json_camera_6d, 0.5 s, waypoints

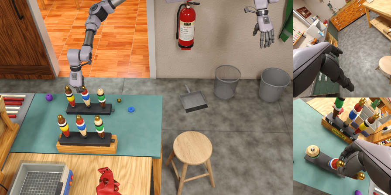R -388 -62 1798, 8 40 91, -10 91 -39, 22, tips 13 28 124, 22 65 125, 5 64 125, -12 42 57, -28 39 52. L 641 -330 1693, 4 68 73, -19 -72 67, 96, tips 15 12 123, 26 -105 124, 5 -106 125, -16 -106 122, -40 -102 103. Base. Camera 1482, -5 -68 -73
{"right": {"position": [-0.388, -0.062, 1.798], "rotation": [0.992, 0.063, -0.114, -0.103, 0.913, -0.395], "gripper": 0.022, "thumb": [0.013, 0.028, 0.124], "index": [0.022, 0.065, 0.125], "middle": [0.005, 0.064, 0.125], "ring": [-0.012, 0.042, 0.057], "little": [-0.028, 0.039, 0.052]}, "left": {"position": [0.641, -0.330, 1.693], "rotation": [-0.981, 0.169, -0.097, -0.190, -0.716, 0.671], "gripper": 0.096, "thumb": [0.015, 0.012, 0.123], "index": [0.026, -0.105, 0.124], "middle": [0.005, -0.106, 0.125], "ring": [-0.016, -0.106, 0.122], "little": [-0.040, -0.102, 0.103]}, "base": [0.000, 0.000, 0.000]}

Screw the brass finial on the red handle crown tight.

{"right": {"position": [-0.391, -0.061, 1.796], "rotation": [0.301, 0.694, -0.654, -0.890, 0.451, 0.069], "gripper": 0.007, "thumb": [0.019, 0.049, 0.117], "index": [0.021, 0.060, 0.123], "middle": [0.005, 0.057, 0.122], "ring": [-0.012, 0.043, 0.056], "little": [-0.028, 0.041, 0.050]}, "left": {"position": [0.641, -0.329, 1.692], "rotation": [-0.981, 0.170, -0.096, -0.190, -0.716, 0.672], "gripper": 0.096, "thumb": [0.015, 0.012, 0.123], "index": [0.026, -0.105, 0.124], "middle": [0.005, -0.106, 0.125], "ring": [-0.016, -0.106, 0.122], "little": [-0.040, -0.102, 0.103]}, "base": [0.000, 0.000, 0.001]}
